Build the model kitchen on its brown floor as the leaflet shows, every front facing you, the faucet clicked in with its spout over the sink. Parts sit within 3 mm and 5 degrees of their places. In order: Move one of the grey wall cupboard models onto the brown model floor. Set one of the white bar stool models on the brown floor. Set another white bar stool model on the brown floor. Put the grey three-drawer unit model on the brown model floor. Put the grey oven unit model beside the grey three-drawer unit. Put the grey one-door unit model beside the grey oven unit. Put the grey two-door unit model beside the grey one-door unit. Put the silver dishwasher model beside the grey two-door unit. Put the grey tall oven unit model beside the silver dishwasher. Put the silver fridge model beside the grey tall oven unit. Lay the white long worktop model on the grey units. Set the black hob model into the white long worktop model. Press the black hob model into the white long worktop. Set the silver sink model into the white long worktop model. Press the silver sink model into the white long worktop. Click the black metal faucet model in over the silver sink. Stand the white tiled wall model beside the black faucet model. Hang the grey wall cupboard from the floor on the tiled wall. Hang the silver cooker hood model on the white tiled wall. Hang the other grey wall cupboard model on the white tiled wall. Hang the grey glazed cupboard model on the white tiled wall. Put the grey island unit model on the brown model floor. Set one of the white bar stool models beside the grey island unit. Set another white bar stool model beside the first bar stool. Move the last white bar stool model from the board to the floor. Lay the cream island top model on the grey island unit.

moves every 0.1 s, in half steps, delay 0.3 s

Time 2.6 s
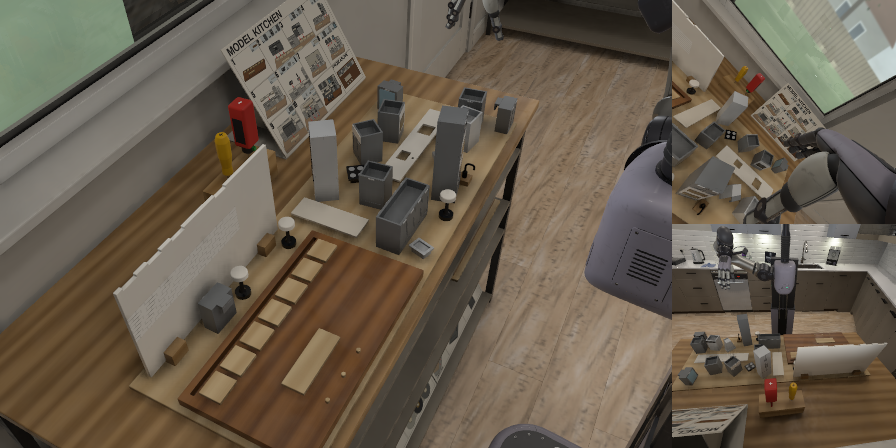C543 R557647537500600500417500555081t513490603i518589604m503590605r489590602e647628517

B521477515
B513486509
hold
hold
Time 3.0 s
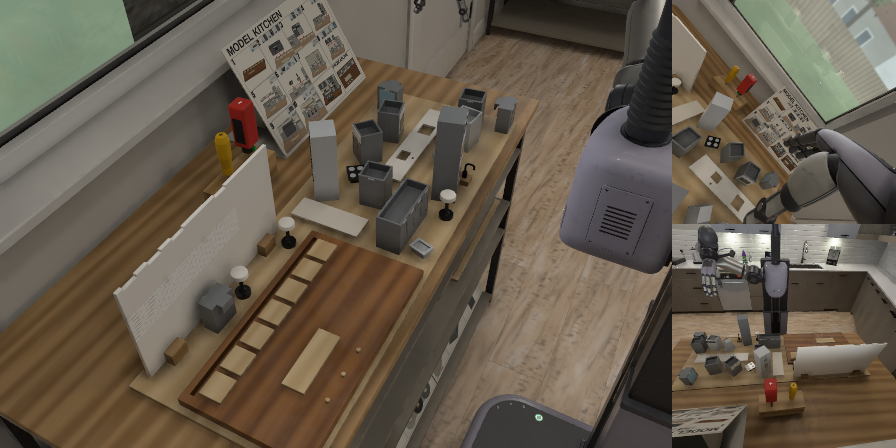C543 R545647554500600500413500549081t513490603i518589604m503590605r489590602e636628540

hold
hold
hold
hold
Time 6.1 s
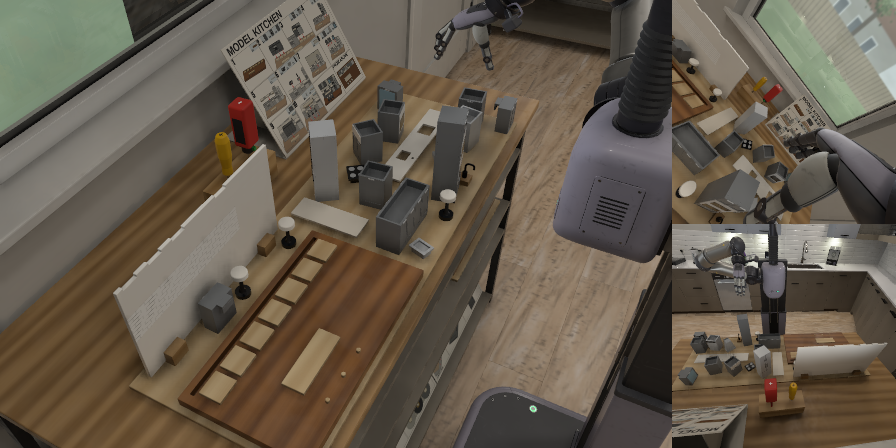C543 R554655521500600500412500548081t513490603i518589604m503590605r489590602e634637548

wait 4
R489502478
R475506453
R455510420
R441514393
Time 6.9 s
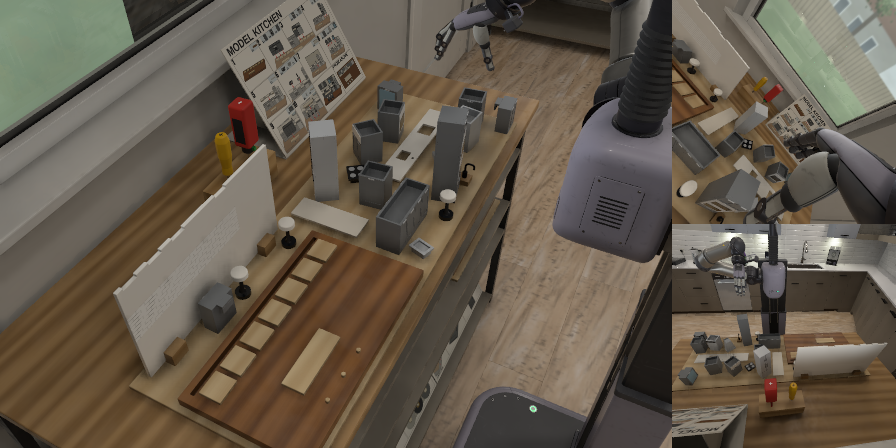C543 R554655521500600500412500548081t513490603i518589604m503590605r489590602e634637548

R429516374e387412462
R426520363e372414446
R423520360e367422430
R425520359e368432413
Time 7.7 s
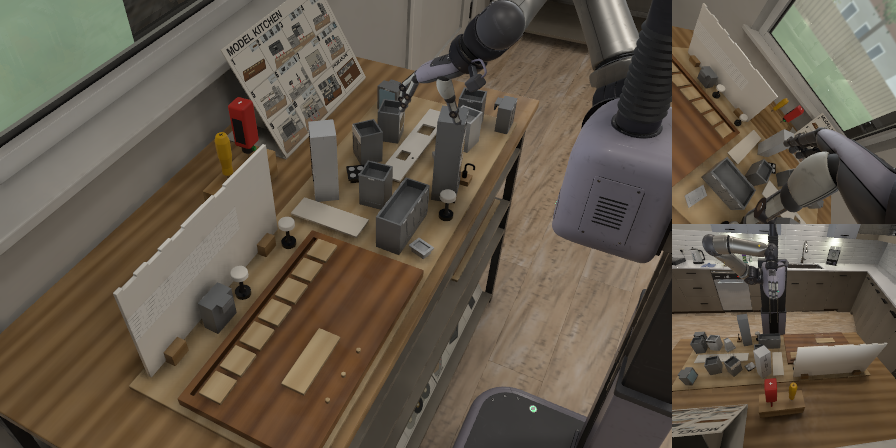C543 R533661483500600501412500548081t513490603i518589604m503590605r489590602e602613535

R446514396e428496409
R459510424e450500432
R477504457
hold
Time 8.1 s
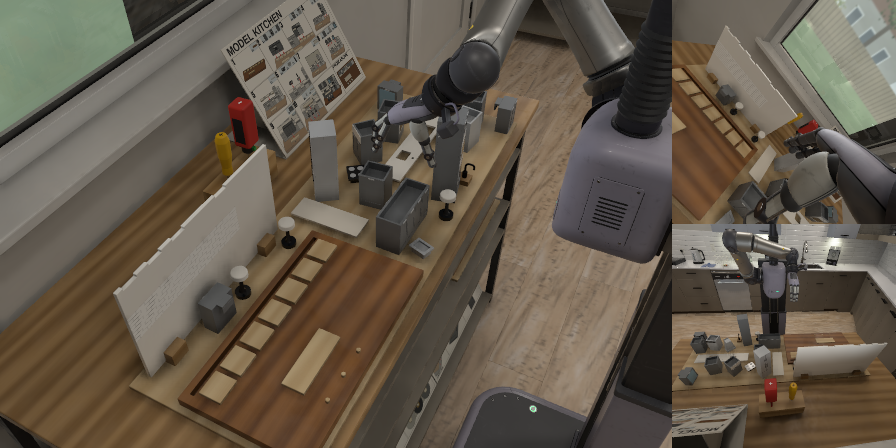C543 R520664460501600500412500548081t513490603i518589604m503590605r489590602e582608516

hold
hold
hold
hold
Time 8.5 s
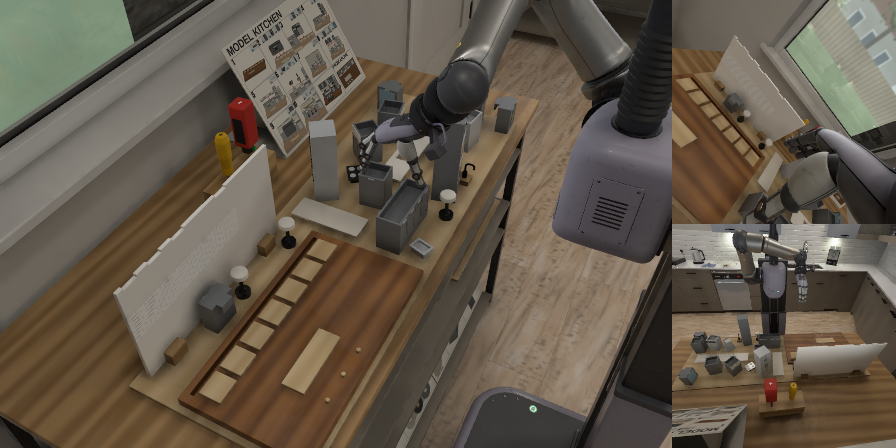C543 R516665453500600500412500548081t513490603i518589604m503590605r489590602e575608506

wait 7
Ri501500500r500493501
Rm501500500r500468497
Ri502500500m502500500r501447476
Rr502454458
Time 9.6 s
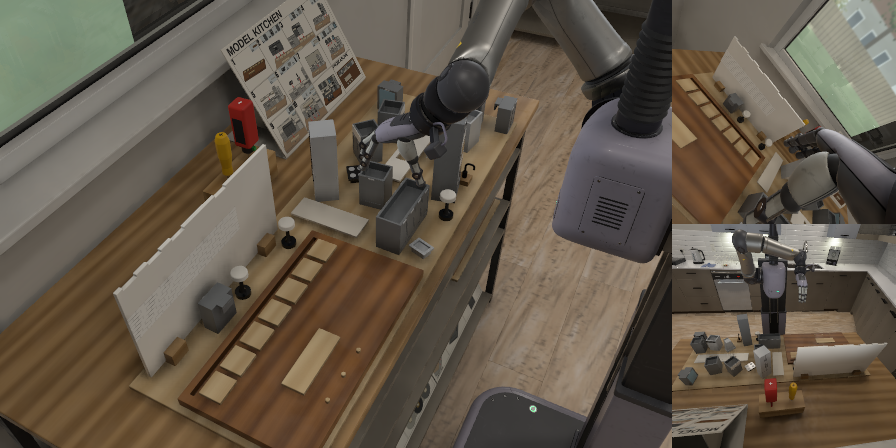C543 R516665453500600500412500548081t513490603i518589604m503590605r489590602e575608506

Rr501476461
Rr501494478
Rr501499493
Rr501500495
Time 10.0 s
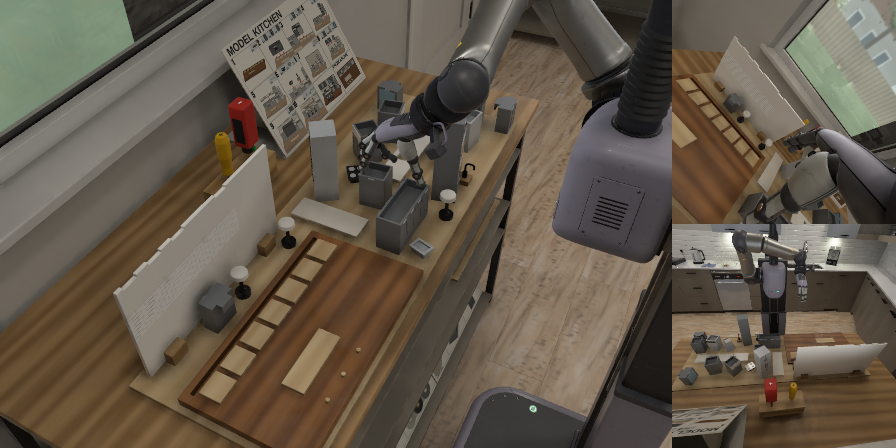C543 R516665453500600500412500548081t513490603i519589604m505590605r491539581e575608506

R495506507500494500500t500505501i500494501m500495500r500501496
R487516519502486499500
R476532539503472497500m500495500
R461550562507458496500t500504501m500499500
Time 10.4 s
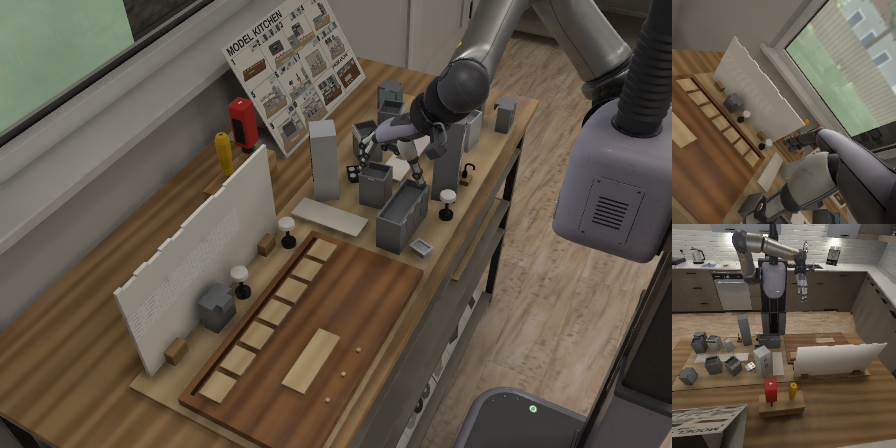C543 R516665453500600500412500548081t513489603i520589604m505590605r492533558e575608506

R450566580509446498500t500508501i500497500m500497500r500500499e499556579
R441576592512436498500t500501500i500499500m500498500r500500499e500570587
R438582597513432500500r500499500e503578587
R437584598513430500500i500502500r500500501e506580579
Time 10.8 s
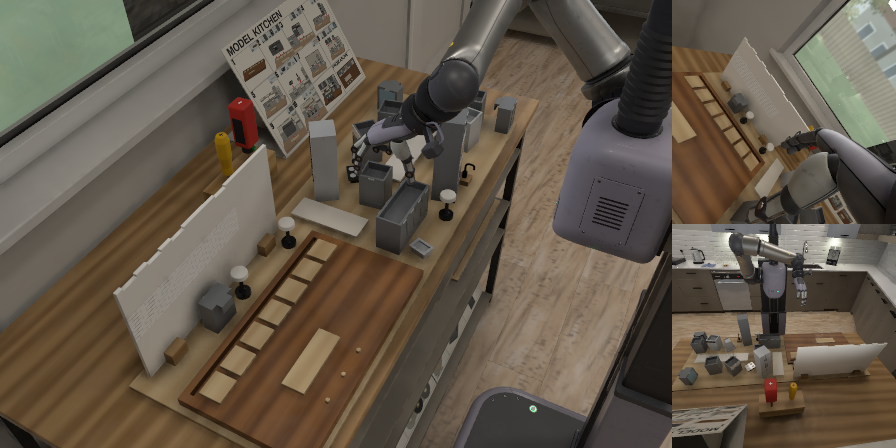C543 R513670458501600502406500535076t513495604i520583605m505584605r492534556e575611513

R437584598513428502500i500501500e509582569
R437584598511428504500e508584559
R440580596512432505500e506582547
R444576592511436507500e497582534
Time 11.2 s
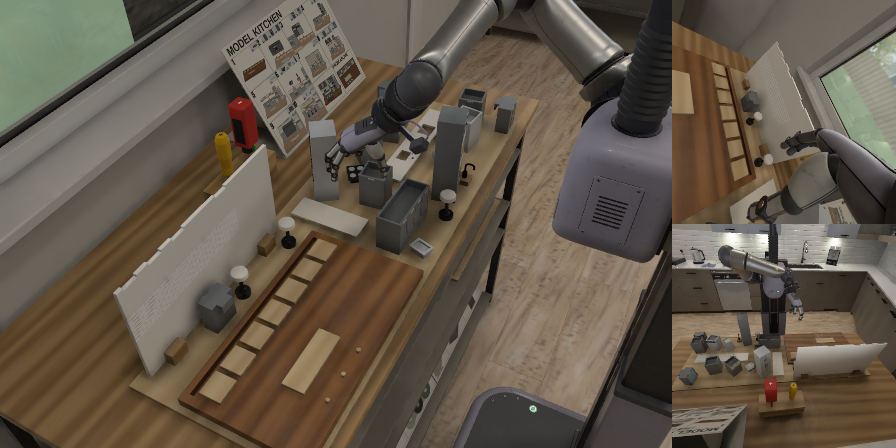C543 R502684475500600509400501496073t513496605i520582605m505583605r492533555e576624527

R453564577510446505500e497576524
R464548560507458505500
R479530537505472503500
R489514518
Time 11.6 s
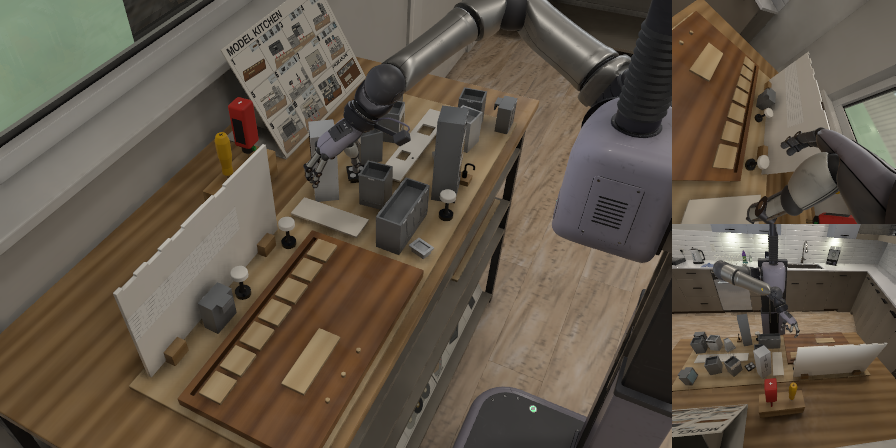C543 R490700494493599514412500452074t513496604i520583605m505583605r492534556e576642537

hold
R500498497501498502500
hold
hold
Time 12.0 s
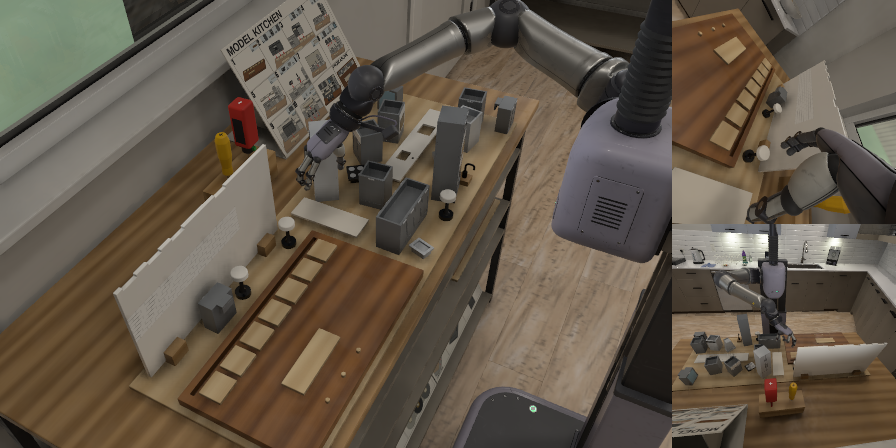C543 R486705501489598515421500439074t513496604i520583605m505583605r492534556e575647538

B500503500
B500510500
B500521500
B500533501
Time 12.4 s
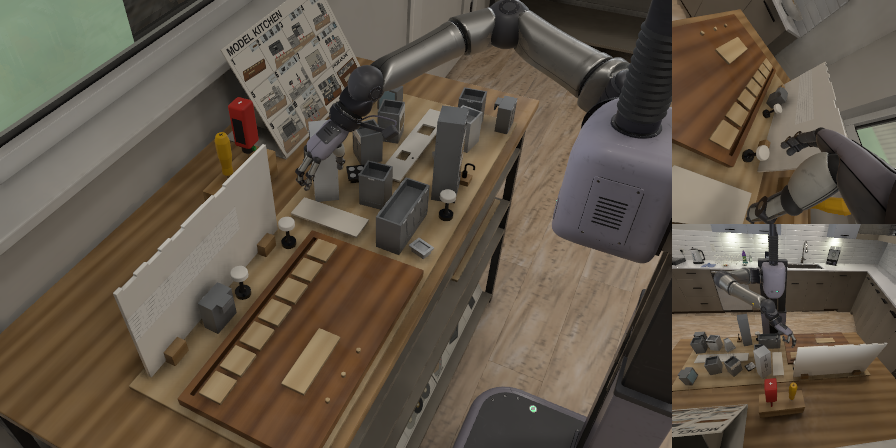C543 R486705501488598515421500438074t513496604i520583605m505583605r492534556e576647538

B500545501
B500554501
B499560500
B499565501
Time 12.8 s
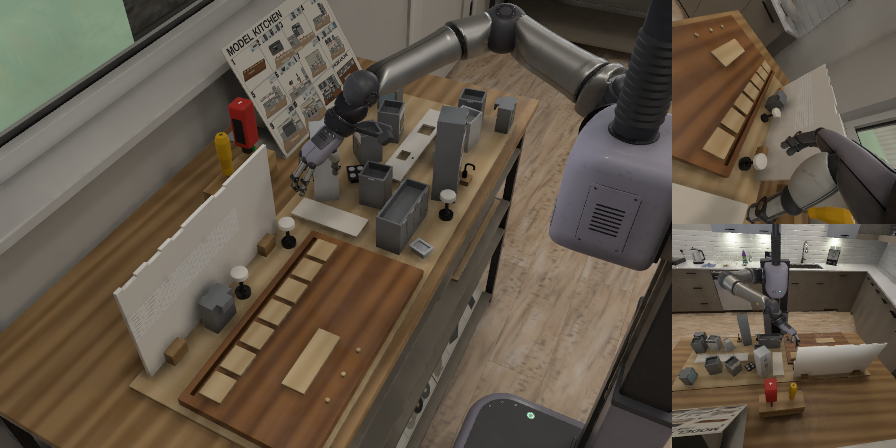C543 R482705495488598515421500438074t513496604i520583605m505583605r492534556e571647531

B500568501
B500570501
B500569501
B500566501
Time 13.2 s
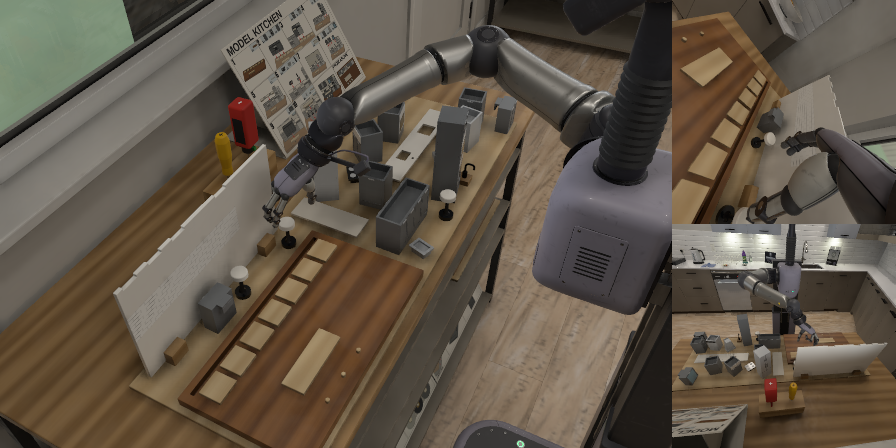C543 R469705469488598515422500438074t513496604i520583605m505583605r492534556e556647503

B500560501
B499553500
B499544500
B500535501
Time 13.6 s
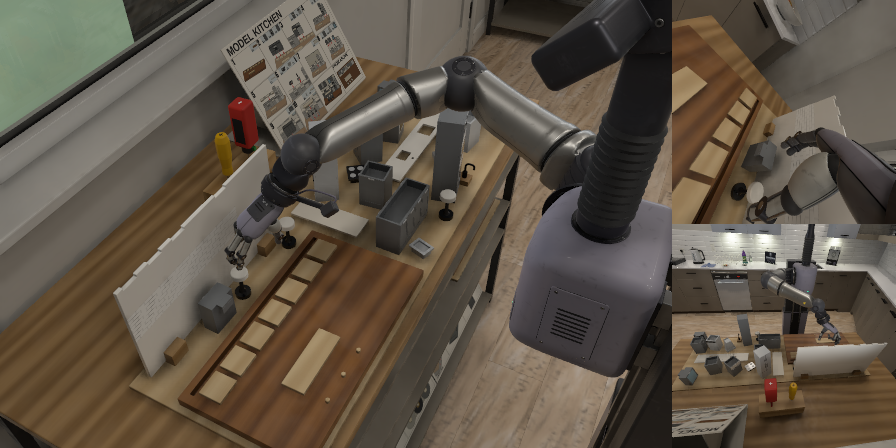C543 R456705447488598516422500438074t513496604i520583605m505583605r492534556e546647484

B500524501
B500512500
hold
hold
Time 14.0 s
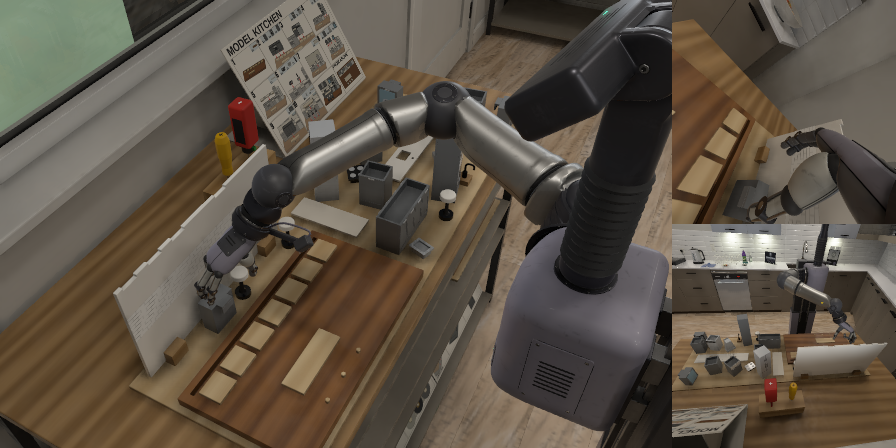C543 R447705429488598516422500438074t513496604i520583605m505583605r492534556e537647467

hold
hold
hold
hold
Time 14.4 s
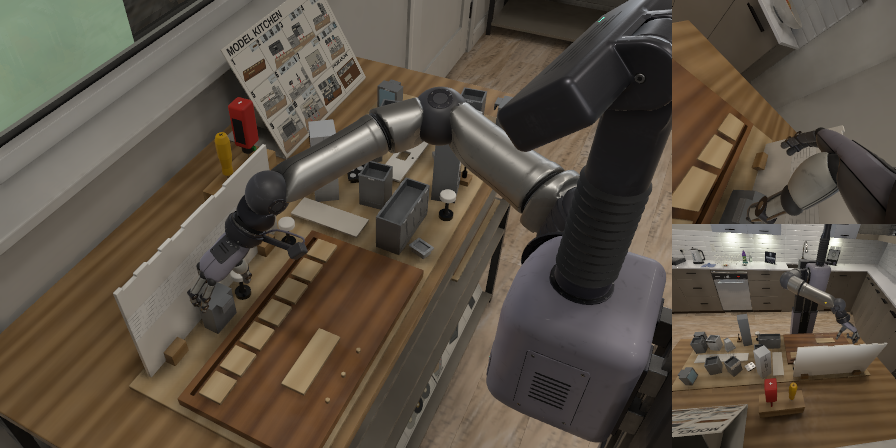C543 R446705427488598515422500438074t513496604i520583605m505583605r492534556e536647464

hold
R492512515501490502500
R479526534503476503500
R462548561507460505500
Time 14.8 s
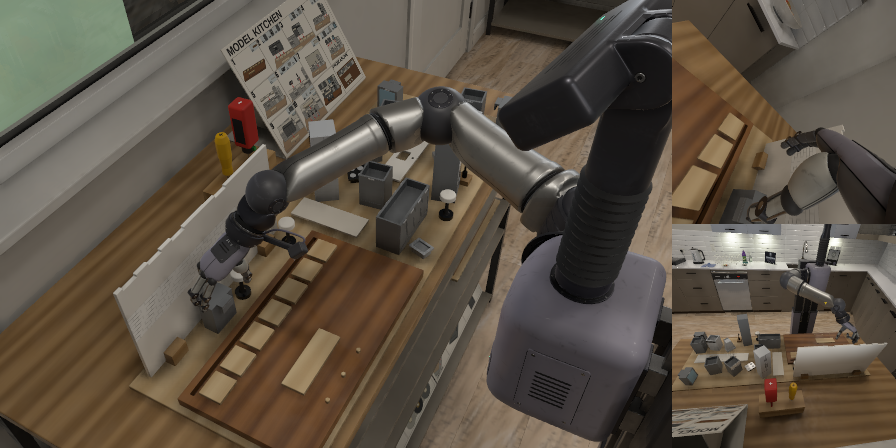C543 R446705427488598515422500438074t513496604i520583605m505583605r492534556e536647465

R453560577506450508500
R457560573505452506500
R467548557502460506500
R482528531504476505500
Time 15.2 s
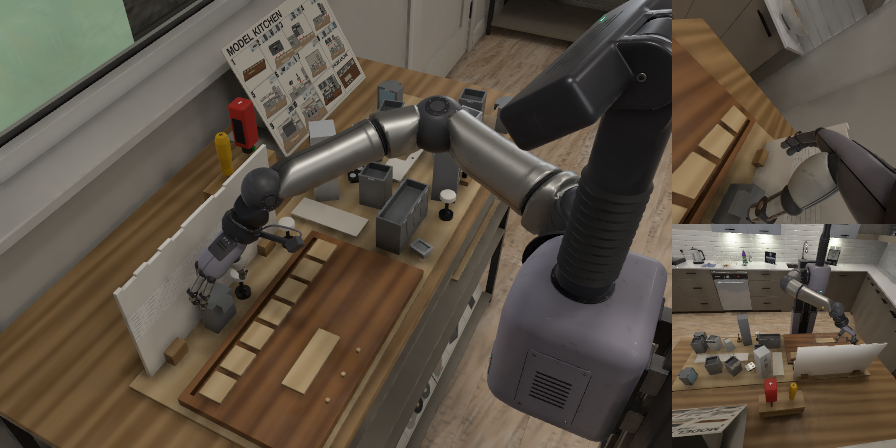C543 R443709432485598515430500429074t513496604i520583605m505583605r492534556e534653464

hold
hold
hold
R502498499500500500500
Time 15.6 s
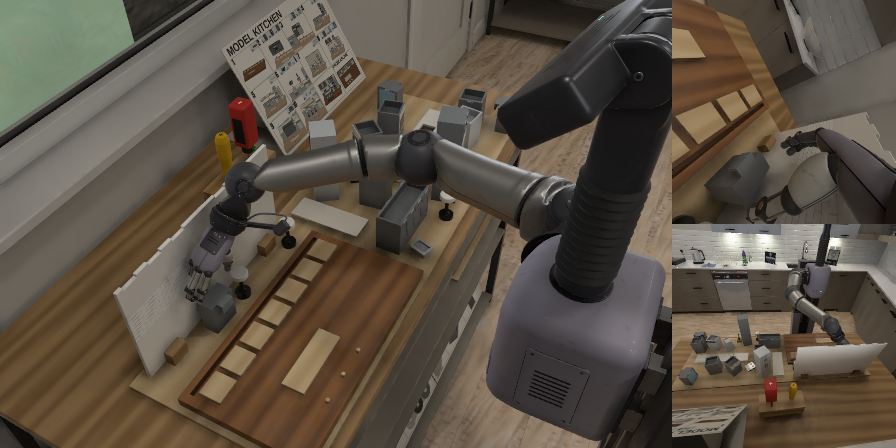C543 R436718443478597512449499414074t513496604i520583605m505583605r492534556e529664459

hold
hold
R500508497
R500520497
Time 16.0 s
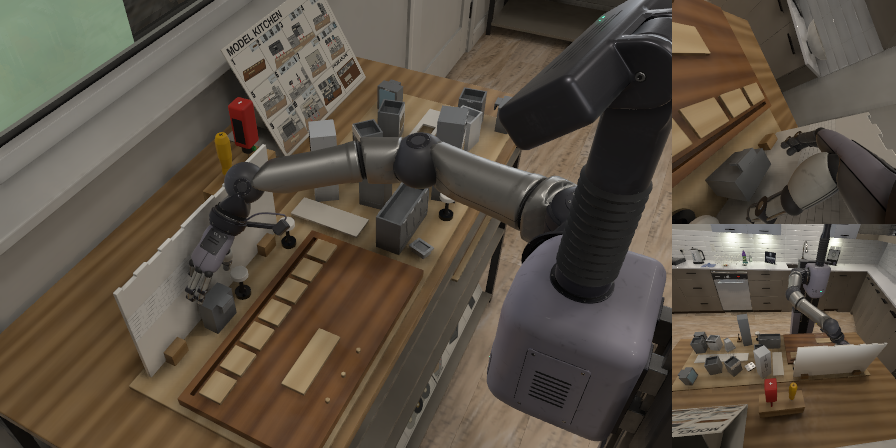C543 R436718444478597513450500413074t513496604i520583605m505583605r492534556e528664459

R499530496
R500532497
R502532496
R502532499
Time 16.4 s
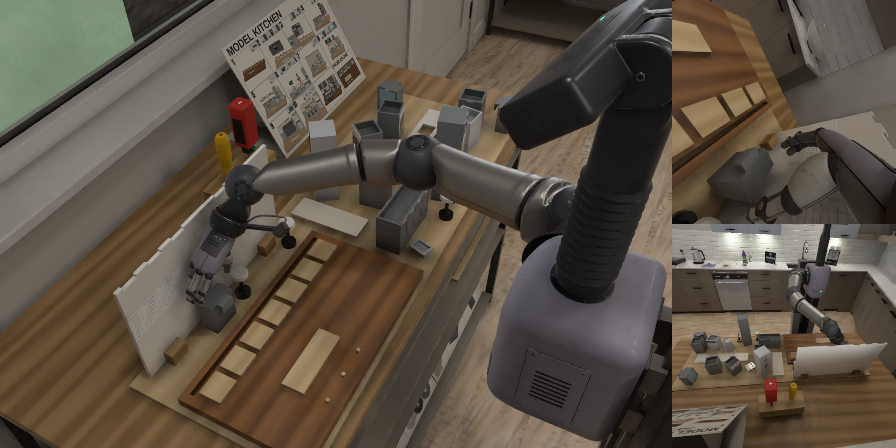C543 R436720444478597513450500413074t513496604i520583605m505583605r492534556e528665458

R500532497
R500528497
R502518496
hold
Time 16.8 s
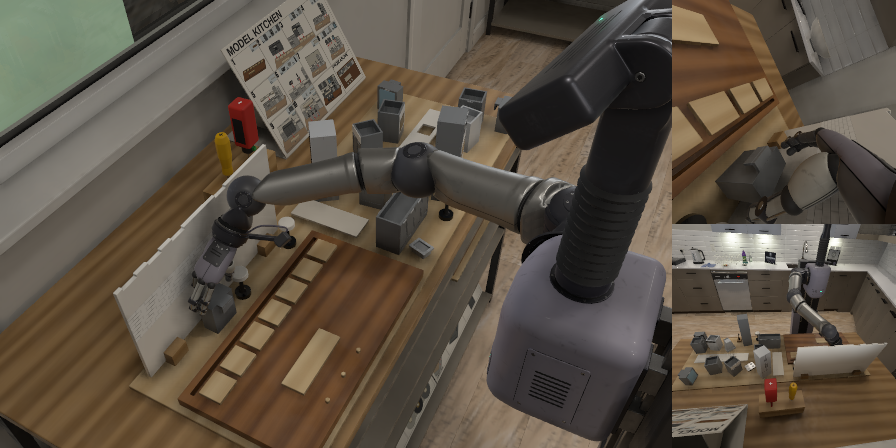C543 R436726444478597513450500413074t513496604i520583605m505583605r492534556e528668457

hold
Rt500505500i500496500m500496500
Ri500495500m500495500
Rt500505500m500495500
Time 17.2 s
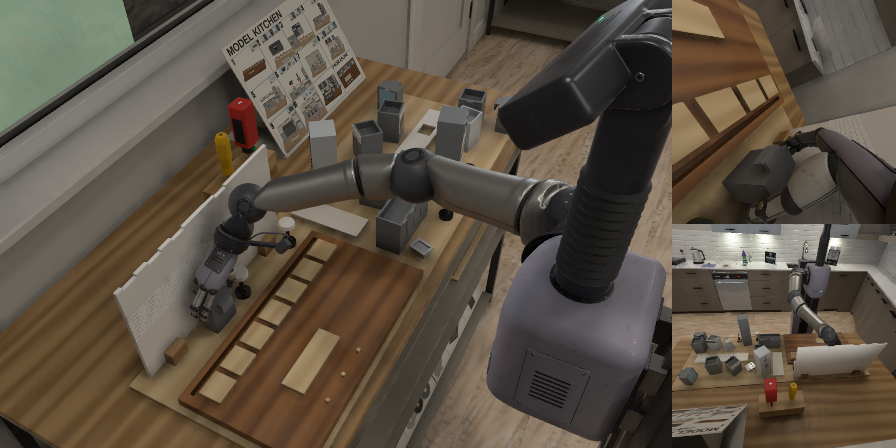C543 R436730443478597513450500413074t513496604i520583605m505583605r492534556e527670456

Rt500505500i500496500m500495500
Rt500505500i500495500m500495500
Rt500505500m500495500
Rt500505500i500495500m500495500
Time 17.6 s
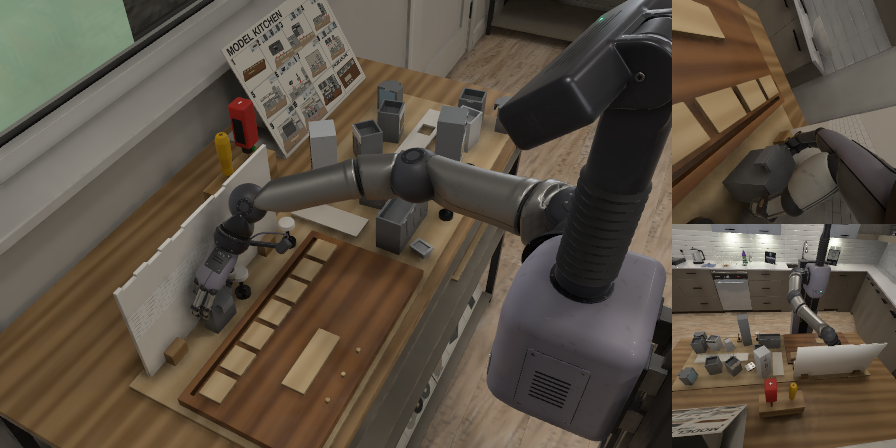C543 R436730443478597513450500413064t513501605i520578605m505578605r492534556e527670456

Rt500501500i501500500m500499500
Rt500506500i500498500m500498500r500500499
Rt500512500i500495500m500495499r500500497
Rt500516499i499493500m500493499
hold
R500498497t501515499i499492500m500492499r500500498
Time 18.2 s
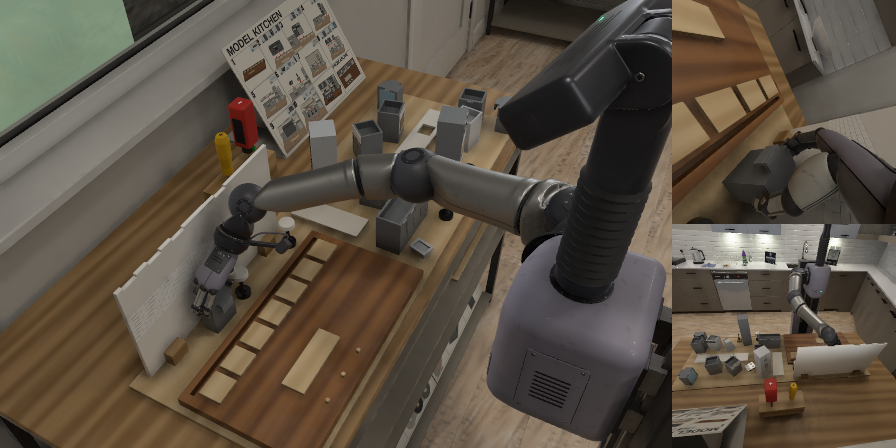C543 R436729443478597513450500413056t513505604i520574605m505574605r492534556e527670456

Rr500500498
Rr500500498
Rr500500498
hold
Rr500500498
hold
Rr500501498
R500494497
R500478497e507496505
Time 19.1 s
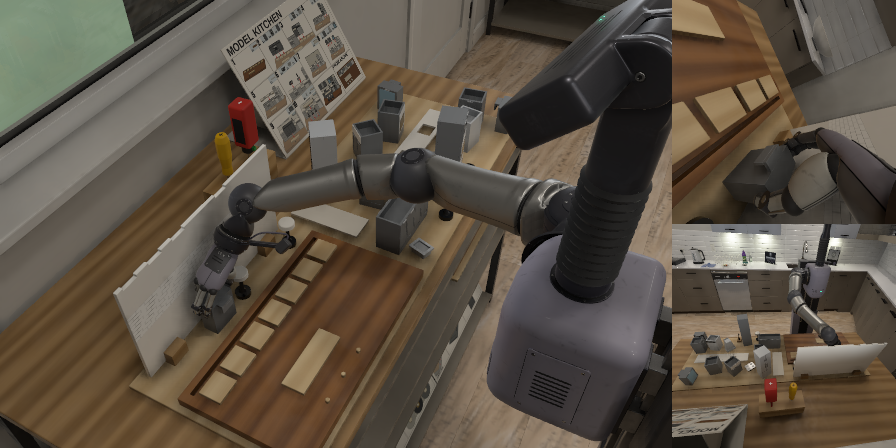C543 R436730443478597513450500413054t513506605i520573605m505573605r492534550e527670456

R502456493501504502500
R511440475501520502500r500501499
R521436453500538500500
R528450434500552500500
R532470426500558500500
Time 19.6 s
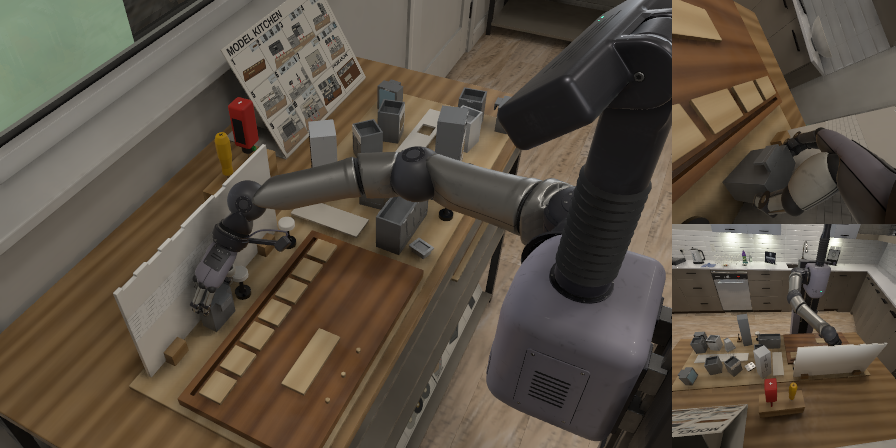C543 R436727443478597513450500414054t513506605i520573605m505573605r492535548e528669457

R533484425497558500500e496392485
R533490427497556500500
R533490430497556500500
R534492426497562500500
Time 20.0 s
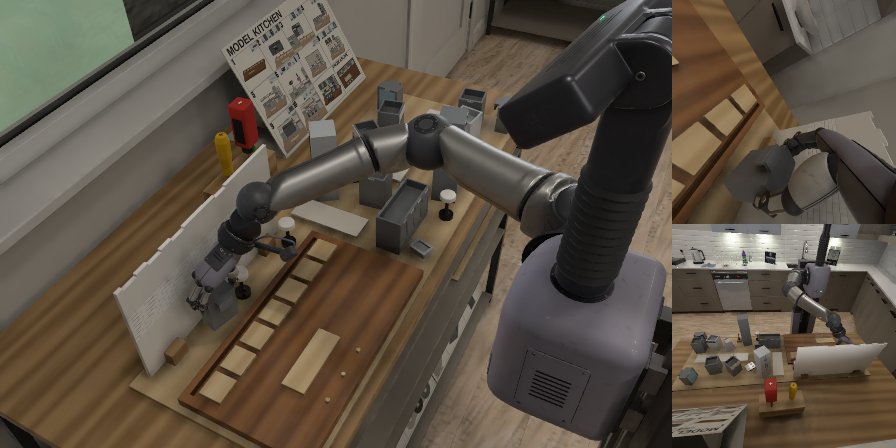C543 R440718435482596520429501430054t513506605i520573605m505573605r492536547e532656463

R534490419497568500500
R537488414498574501500
R537486411500576503500e457492437
R537486411500576503500
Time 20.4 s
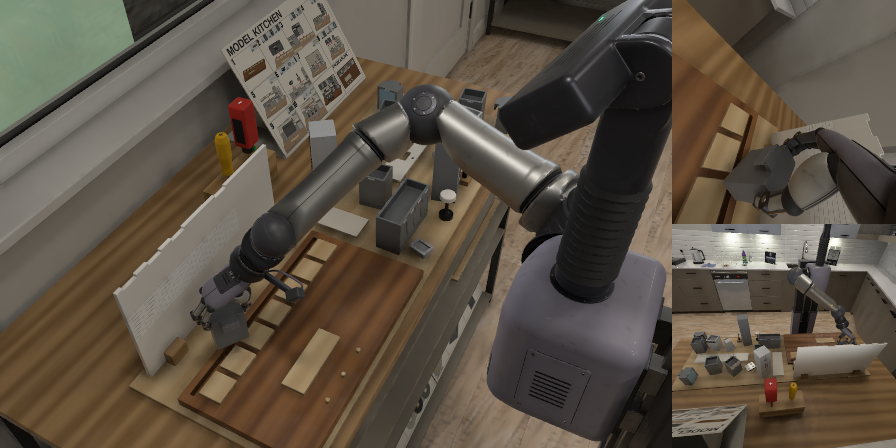C543 R446717423490597524409501458054t513506605i520573605m505573605r492536547e529640456

R537488411498576501500
R537490416500572500500
R535494421500568500500
R526502438500552500500
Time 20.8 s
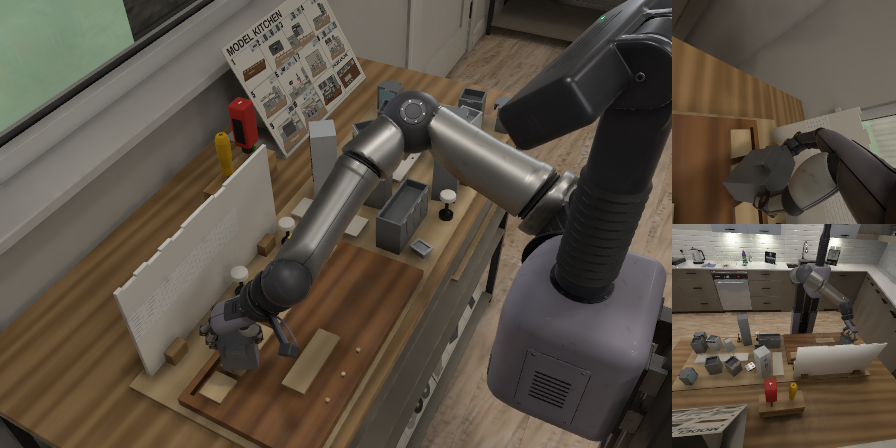C543 R452715408500597526400500501054t513506605i520573605m505573605r492536547e522638446

R519514458500536500500
R512522480e485526476
R506526492500508500500e489532493
R503524497e493532504
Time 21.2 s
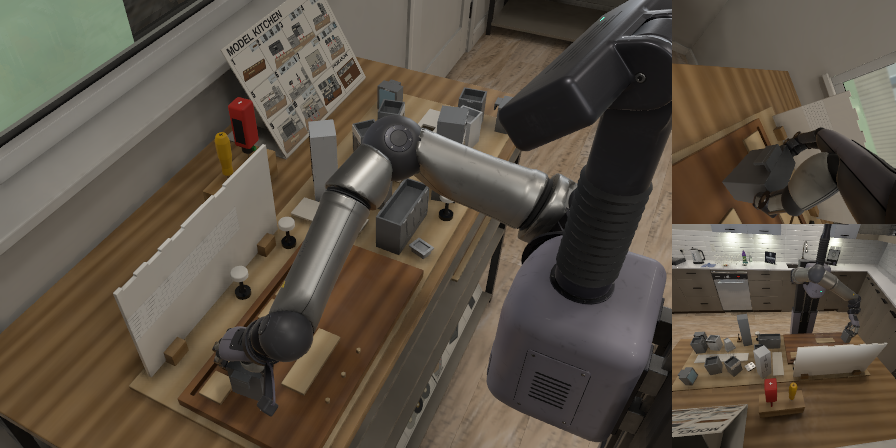C543 R458714394510597523409499540054t513506605i520573605m505573605r492536547e515638431

R502522499e494522500
R502520499
R502518499
R502518499
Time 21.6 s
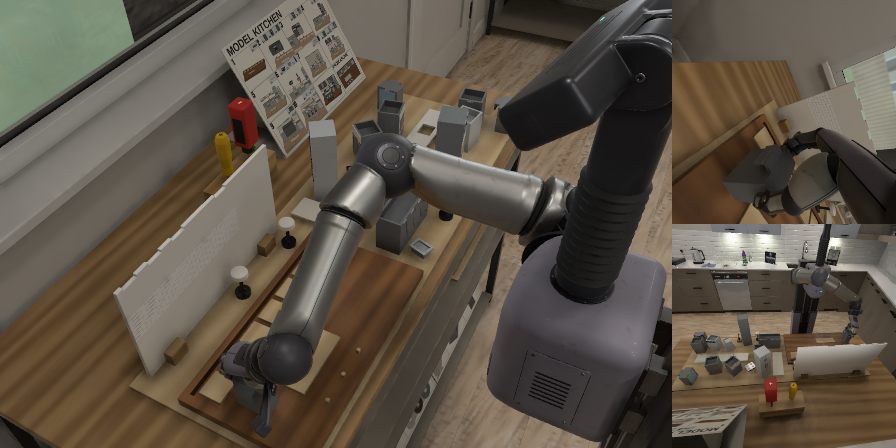C543 R460719392512597522412500548054t513506605i520573605m505573605r492536547e513644428

R500516500
R500514500
R502510499
R502506499
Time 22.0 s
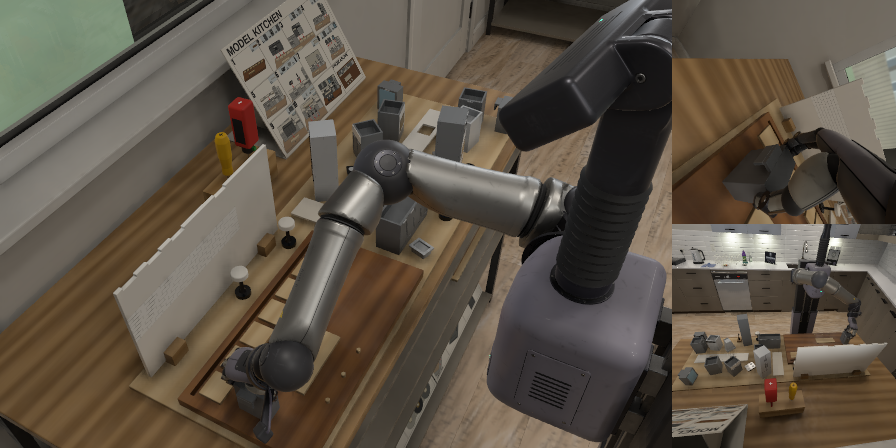C543 R460722392512597522412499548054t513506605i520573605m505573605r492536547e512645428

hold
hold
hold
hold
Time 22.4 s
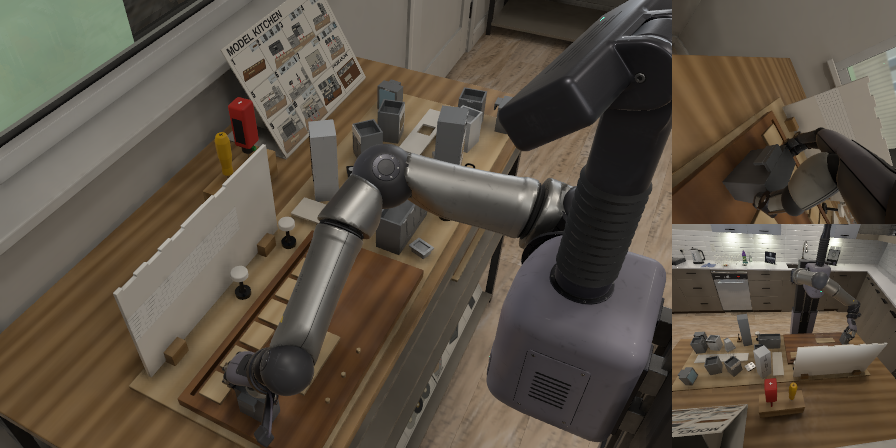C543 R460725392512597522412499548054t513506605i520573605m505573605r492536547e512646427

hold
R503500500
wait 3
Rt500509500i500495500m500495500
Rt500502500i500499500m500499500
Rt500499500i500501500m500501500
Rt500498500i500503500m500503500
Rt500497500i500504500m500504500
Rt500494500i500506500m500506500r500499501
Ri500504500m500504500r500499504
Rr500498505
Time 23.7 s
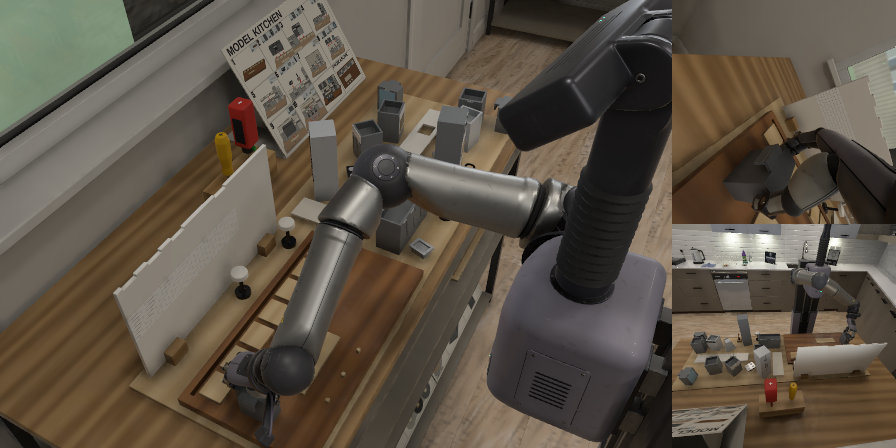C543 R460725392512597522412499548059t513504605i520575605m505575605r492536547e512646427

Rr500499505
Rr500499504
Rr500500503
Rr500500502
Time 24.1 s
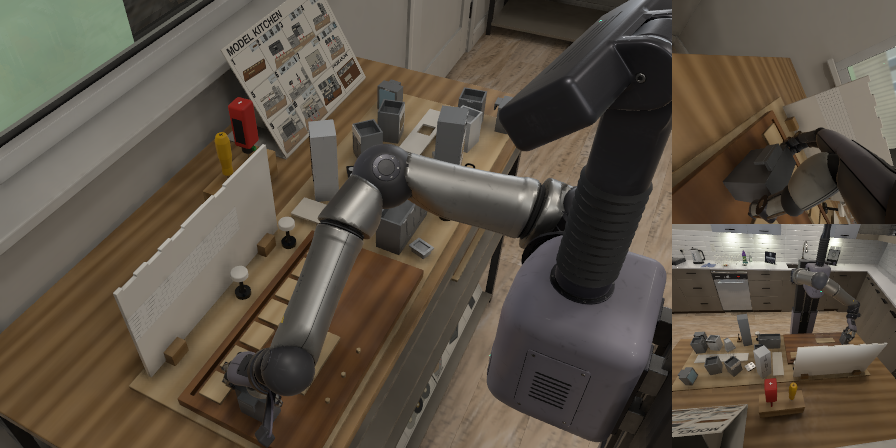C543 R460725392512597522412499548068t513499605i520580605m505580605r492534551e512646427

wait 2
R502478499
R500456506500502500500
R494444536497516503500e515472530
R488450573493532504500t500504500i500496500m500496500e520480548
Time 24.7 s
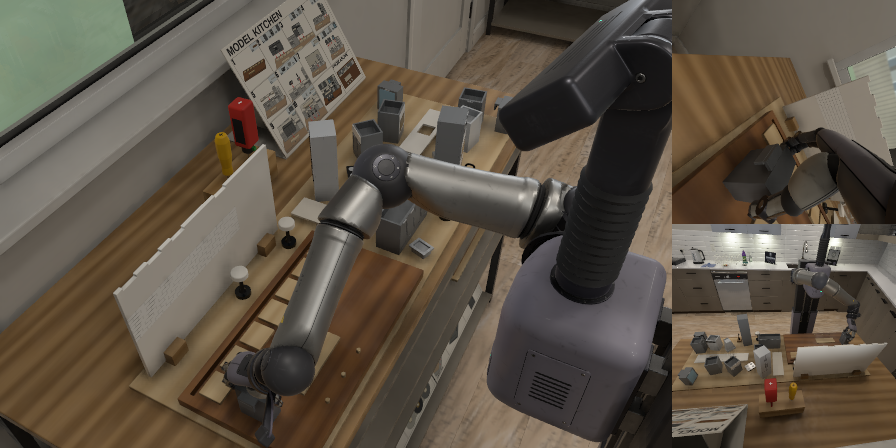C543 R460725392512597522412499548069t513498605i520580605m505580605r492534555e512646427

R481468616490550506500t500512500i500488500m500488500e523496564
R476488644489562509500m500488500e527504569
R474502658489568512500t500503500i500499500m500499500e526512565
R474508661490570513500t500513499i500494500m500494499r500500499e522522557
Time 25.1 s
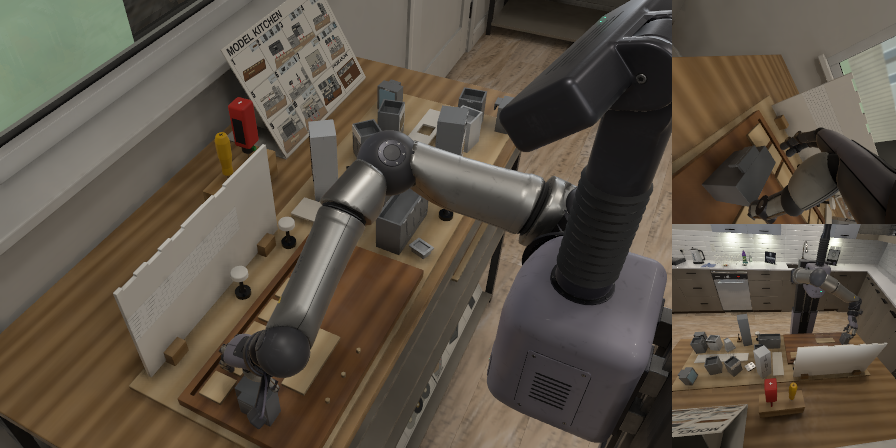C543 R459717397512597520416499555067t513499605i520579605m505579605r492534555e514642432

R476508660492572515500t500501500i500499500m500498500r500500501e523526552
R477508658492570515500t500512499i499492500m500492499r500500499
R479508652495568515500t500498500i500499500m500500501r500500501
R480506640496562514500m500501500
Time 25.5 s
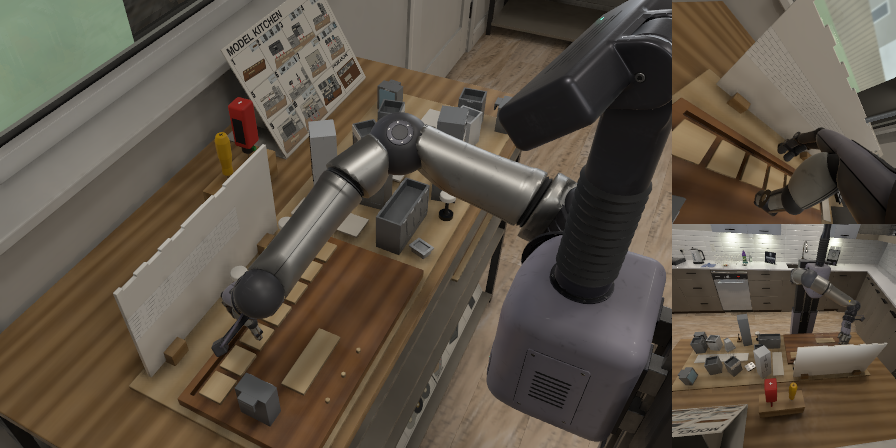C543 R454716423511599508443500582049t513509605i520571606m505571605r492534555e519643443

R484504611499550511500
R488502578501536510500i500501500
R494502542
R499500517503508503500
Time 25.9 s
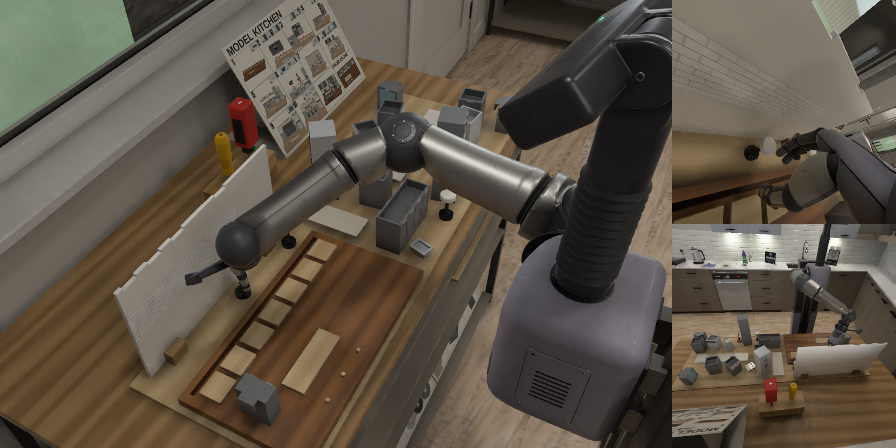C543 R450718449504600500481501598039t513514604i520566606m505566605r492534555e521648449

hold
R500498497
hold
hold
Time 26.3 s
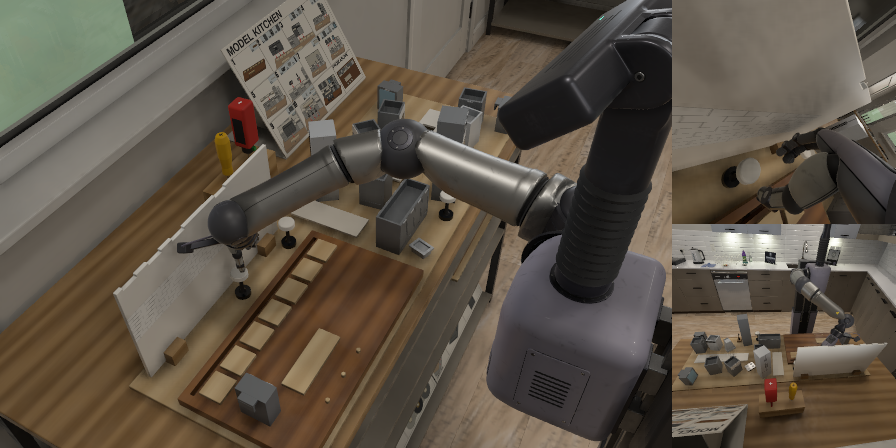C543 R448719460500600500498500600042t513512604i520567606m505567605r492534556e521651449

R495506497
R486516496
R480524496
R482528494e487536482
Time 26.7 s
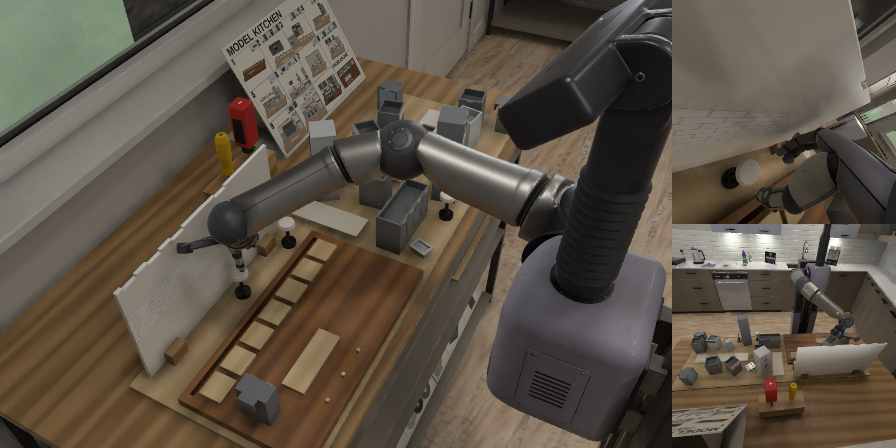C543 R448719460500600500498500600042t513512604i520567606m505567605r492534556e520651449

R489530496e491532487
R495532497
R499532498
R500530497
